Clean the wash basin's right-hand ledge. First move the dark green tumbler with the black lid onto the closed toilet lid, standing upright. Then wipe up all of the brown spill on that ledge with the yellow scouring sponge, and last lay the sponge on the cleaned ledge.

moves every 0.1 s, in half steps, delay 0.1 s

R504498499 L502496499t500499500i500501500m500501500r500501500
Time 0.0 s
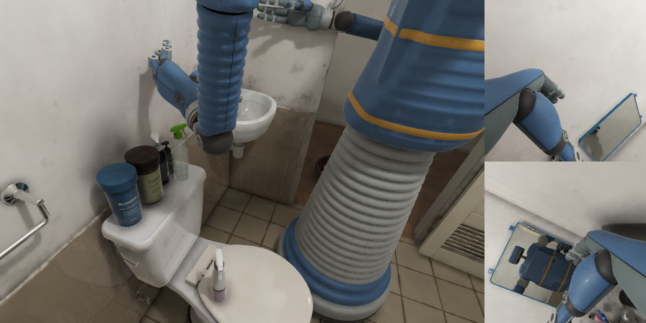C536 R536523559412489455454508588153t526483696i537667699m507668700r478668694e711544596 L469555444515489598596526488154t526517696i537333699m507332700r478331694e508478350

L507498508497502503500t500491502i500509501m500509500r500509500
L512502521493504511500t500489501i500512501m500512500r500512500
L521508541490510519500t500484501i500514501m500512500r500512500
R503496501 L531512561484512527500t500488500i500512500m500512500r500512500
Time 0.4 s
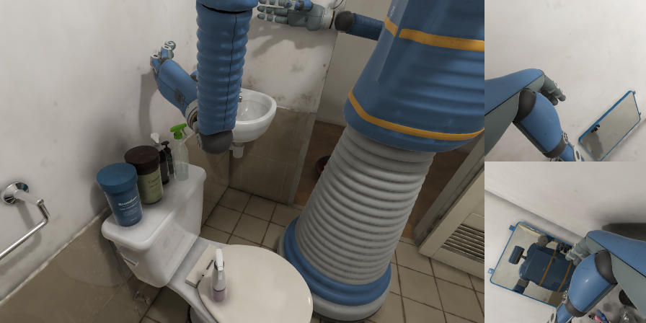C536 R536523559412489455454508588153t526483696i537667699m507668700r478668694e711544596 L470556446517492598594530486134t527505698i537346700m507344700r478343694e508477352

L538514576479516531500t500488500i500511500m500512500r500512500
L543516584476518534500t500495500i500504500m500511500r500511500
L544516586475518537500t500495500i500504500m500505500r500505500
L544516586475518537500i500502500m500499500r500503500
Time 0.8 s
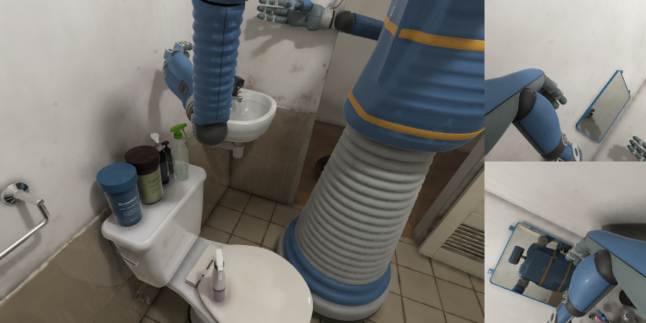C536 R536523559412489455454508588153t526483696i537667699m507668700r478668694e711544596 L476559457525505597587542475113t527494698i537355700m507357699r478356694e506476359

R504498499 L544516586476518539500t500490500i500506500m500501500r500501500
L545518588475520537500t500498500i500501500
L547518587476520539500t500493500i500504500m500505500
L547516589476520539500t500504500i500499500m500501500e494470572
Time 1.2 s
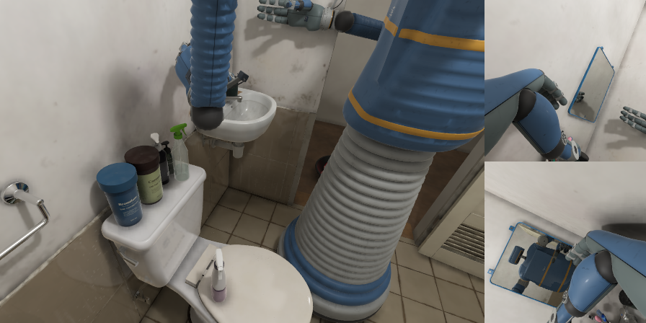C536 R536523559412489455454508588153t526483696i537667699m507668700r478668694e711544596 L483563471532524592574555460104t527488698i537359700m507358700r478357694e504472370

L547516589476518539500e497468573
L547516587475518537500i500498500
L547516587475518537500
L547516587475518537500t500501500
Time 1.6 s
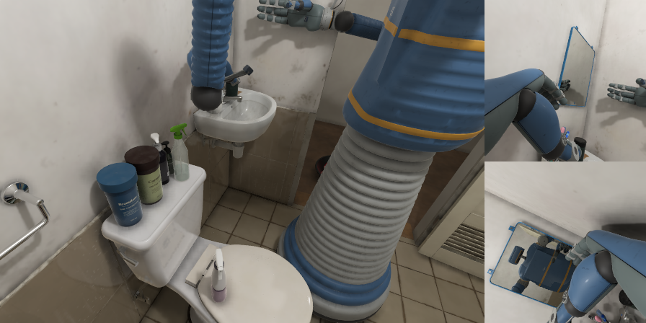C536 R536523559412489455454508588153t526483696i537667699m507668700r478668694e711544596 L491568485534542584556562446107t527491698i537359700m507358699r478357694e503466381

L547516589476520539500
L549518589476520539500
L549518589478518538500
L551518588478518538500
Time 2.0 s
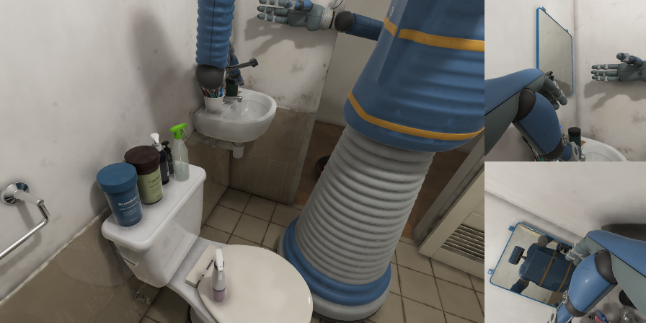C536 R536523560412489455454508588153t526483696i537667699m507668700r478668694e711544596 L498572499532560573536564432107t527492698i537359700m507358699r478357694e505458395

L551518588478518538500
L551518588475518537500
L550518590476518539500
L546520592476516539500
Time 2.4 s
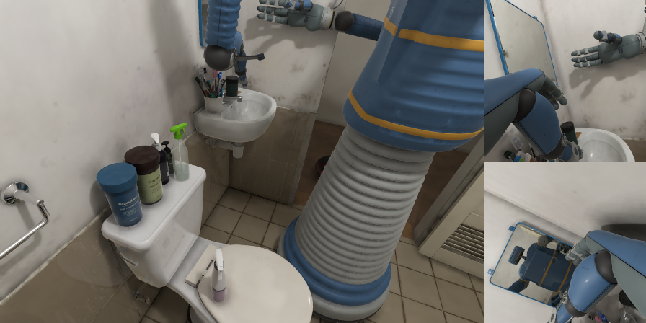C536 R536523560412489455454508588153t526483696i537667699m507668700r478668694e711544596 L506577513525574562516560422107t527492698i537359700m507358699r478357694e509451411

L541522596476516539500
L537526597474514539500
L529528604474512539500e561476614
L523530609474508539500e561488610
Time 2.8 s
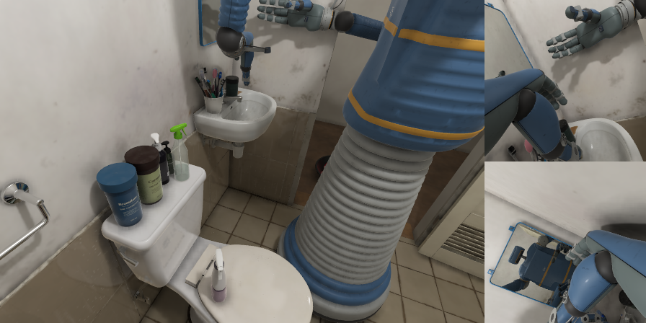C536 R536523560412489455454508588153t526483696i537667699m507668700r478668694e710544596 L511582528514586549497550413107t527492698i537359700m507358699r478357694e517444428

L511534613475504541500e545504584
L500538617475500541500e528524560
L487540617476496539500e514544544
L473540614479494535500e509562543
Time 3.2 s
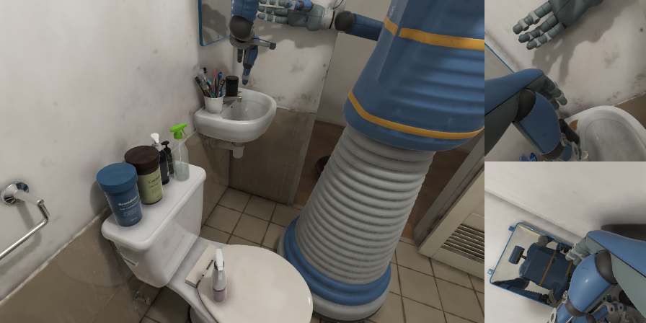C536 R536523560412489455454508588153t526483696i537667699m507668700r478668694e710544596 L512589546495594534485533407108t527492698i537359700m507358699r478357694e525442443

L465536604484490531500e513568548
L463532590488488526500e519568553
L466526570492490520500e524560553
L472518551497492516500e523548545
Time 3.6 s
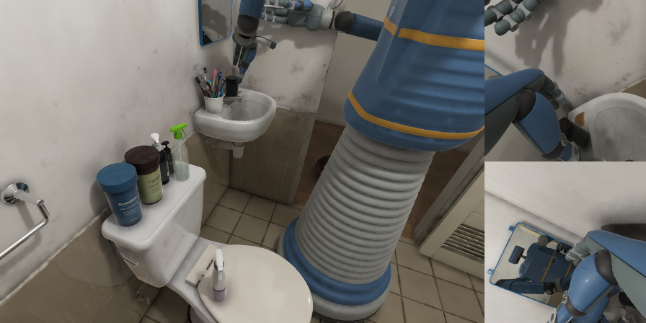C536 R536523560412489455454508588153t526483696i537667699m507668700r478668694e710544596 L505596563478595521486518403108t527492698i537359700m507358699r478357694e529452452

L479510531500494511500
hold
L493498505
hold
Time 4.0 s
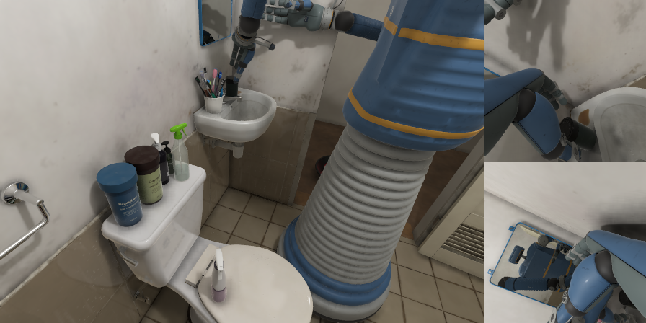C536 R536523560412489455454508588153t526483696i537667699m507668700r478668694e710544596 L502598567473594519487516402108t527492698i537359700m507358699r478357694e531455456

hold
hold
hold
hold
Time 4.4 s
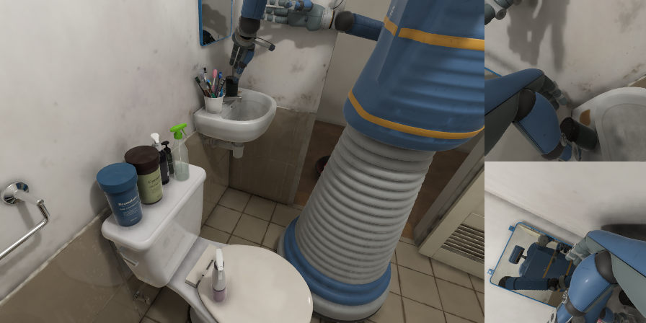C536 R536523560412489455454508588153t526483696i537667699m507668700r478668694e710544596 L502598568473594520487517402108t527492698i537359700m507358699r478357694e532455456

hold
L504494494
L504492494
L504492494
hold
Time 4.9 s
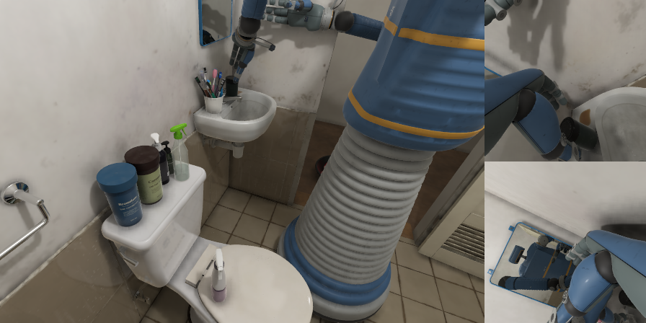C536 R536523560412489455454508588153t526483696i537667699m507668700r478668694e710544596 L502598567473594520488517402108t527492698i537359700m507358699r478357694e532454457

hold
hold
L497508499t500496500i500504500m500505500r500505500e484534491
L494522500e476554485
L489540500t500496500i500504500m500505500r500505500e473572484
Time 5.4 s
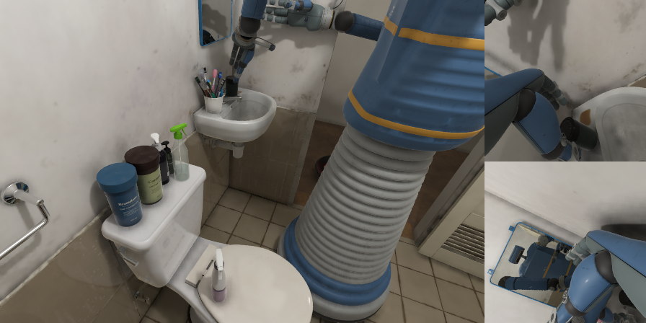C536 R536523560412489455454508588153t526483696i537667699m507668700r478668694e710544596 L502598567473594520487517402104t527490698i537361700m507361700r478360694e532454456

L487550500t500496500i500504500m500505500r500505500e474584486
L484552502t500496500i500504500m500505500r500505500e477584483
L482554502t500496500i500505500m500505500r500505500e481590488
L482554502t500496500i500505500m500505500r500505500e481590483
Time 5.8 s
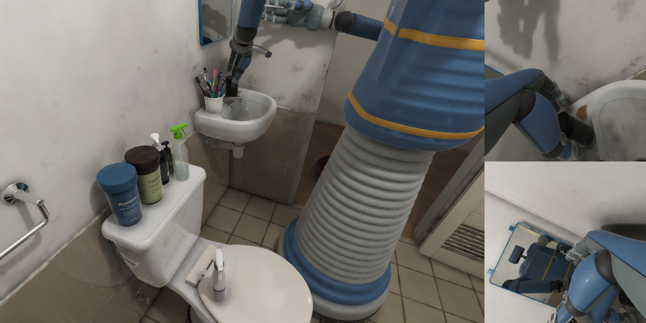C536 R536523560412489455454508588153t526483696i537667699m507668700r478668694e710544596 L499606568473594519487516402093t527486698i537366700m507367700r478366694e528464454

L484554504t500496500i500505500m500505500r500505500e485594482
L488544502t500496500i500505500m500505500r500505500e488584483
L489534500t500496500i500505500m500505500r500505500e490572484
L495520498t499496500i500505500m500505500r500505500e493552488
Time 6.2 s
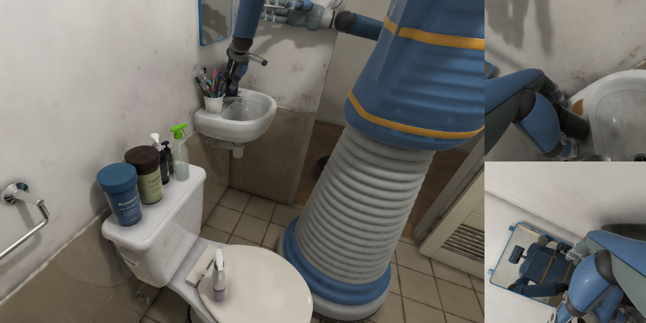C536 R536523560412489455454508588153t526483696i537667699m507668700r478668694e710544596 L496615569473594519487516402082t527481698i537372700m507373700r478372694e526476452

Lt500496500i500505500m500505500r500505500e495538493
Lt500496500i500505500m500505500r500505500
L503496497t500496500i500505500m500505500r500505500
Lt500495500i500505500m500499500r500505500
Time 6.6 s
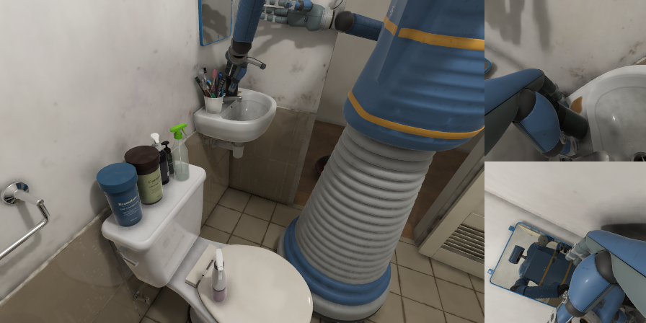C536 R536523560412489455454508588153t526483696i537667699m507668700r478668694e710544596 L495617569473594520488517402072t527476698i537378700m507379700r478379694e525480451

Lt500495500i500506500r500505500
Lt500495500i500506500r500505500
Lt500495500i500499500r500505500
Lt500497500i500502500m500502500r500502500
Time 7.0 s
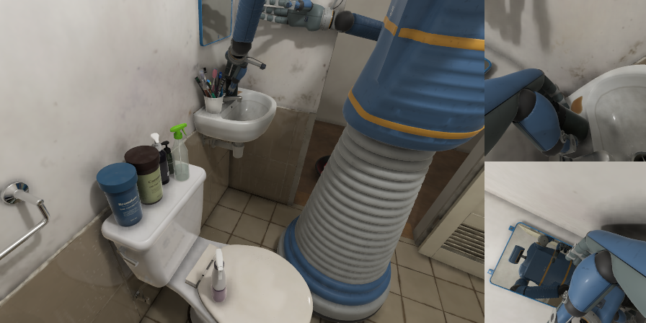C536 R536523560412489455454508588153t526483696i537667699m507668700r478668694e710544596 L495617569473594520488517402065t527471698i537383700m507378700r478386694e525480451

Lt500491499i500506499m500503499
Lt501487498i500511498m500505499
Lt501485497
Lt502484497i500512498m500505499r500502500
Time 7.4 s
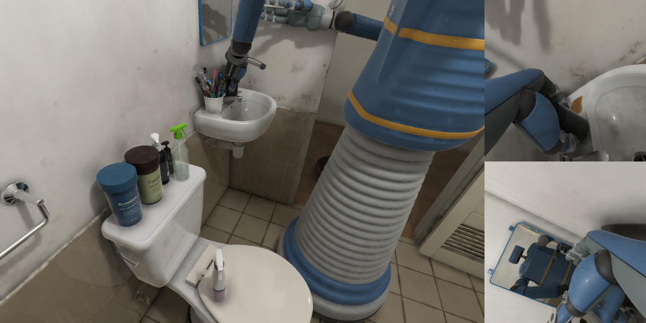C536 R536523560412489455454508588153t526483696i537667699m507668700r478668694e710544596 L495617569473594520488517402060t526469698i537384700m507381699r478386694e525480451

L506492498
L508480497i500513498
L511462496
L517444494
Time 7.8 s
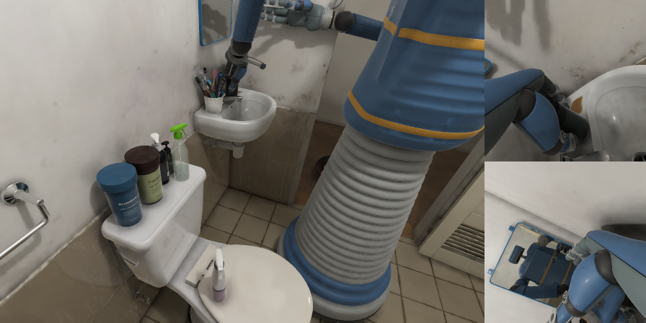C536 R536523560412489455454508588153t526483696i537667699m507668700r478668694e710544596 L495616569473594520488517402060t526469698i538384700m507382699r478388694e526478452

L524432491
L536426487t501484498i499511498m500504500r500501500
L543428484
L543440484
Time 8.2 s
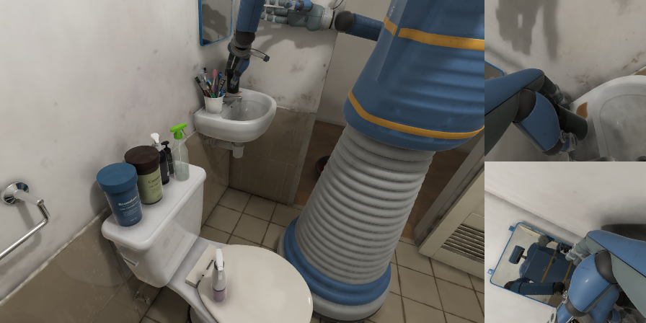C536 R536523560412489455454508588153t526483696i537667699m507668700r478668694e710544595 L498607568472594521488518402058t527468698i538385700m507382699r478389694e527468454

L538454486e512454504
L526470489e501480496
Le495498493
hold
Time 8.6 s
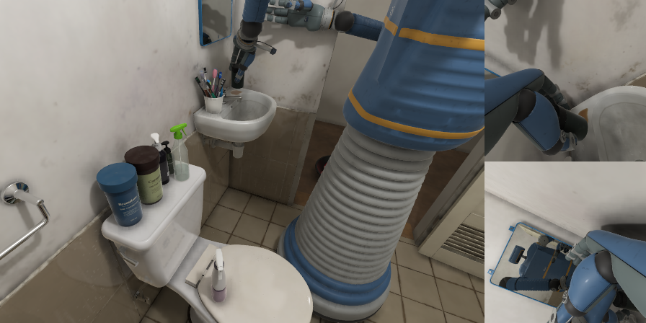C536 R536523560412489455454508588153t526483696i537667699m507668700r478668694e710544596 L503600566472594521488518402058t527468698i537385700m507383700r478389694e531456456

hold
hold
hold
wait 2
L504494499
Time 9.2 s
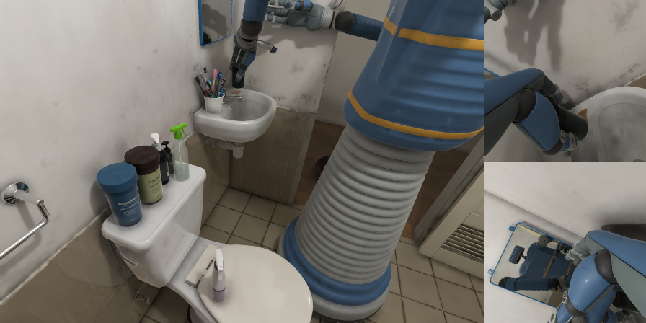C536 R536523560412489455454508588153t526483696i537667699m507668700r478668694e710544596 L504600566473594520488517402058t527468698i537385700m507383700r478389694e531455456

L504494501
hold
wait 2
L503496497
hold
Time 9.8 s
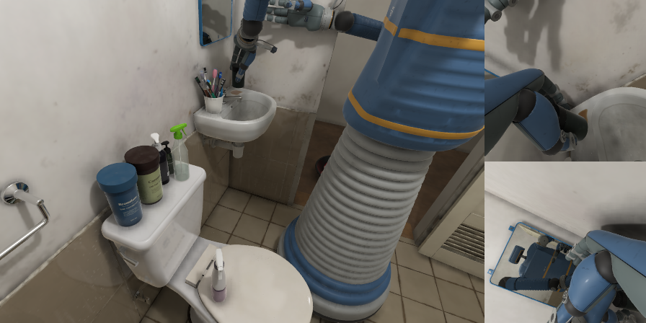C536 R536523560412489455454508588153t526483696i537667699m507668700r478668694e710544596 L504600566473594520488517402058t527468698i537385700m507383700r478389694e531455456

L504496494
L513492483e493502492
L522488467e491490486
L537482444e491472482
L549478425e490458474
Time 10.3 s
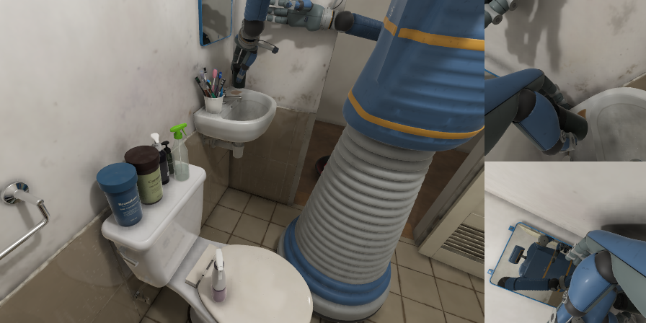C536 R536523560412489455454508588153t526483696i537667699m507668700r478668694e710544596 L506599564473594520488518402058t527467698i537385700m507382700r478389694e531454455

L562478401500500500500e488450466
L567480384e478454452
L570488370e476456447
L568496365e477464449
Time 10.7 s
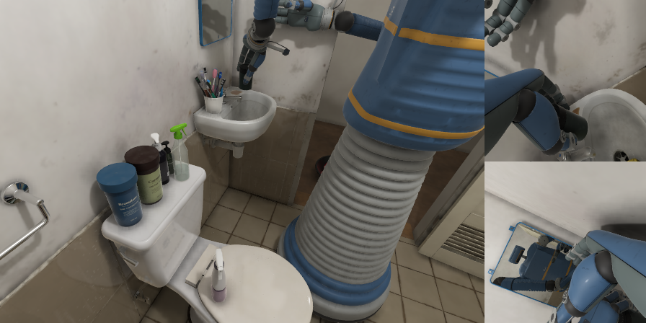C536 R536523560412489454454508588153t526483696i537667699m507668700r478668694e710544596 L514596549471593522488519403058t527467698i537385700m507382700r478389694e530445451

L562504360e478472452
L556512356e477484453
L549518354e471496451
L545526354e467508450
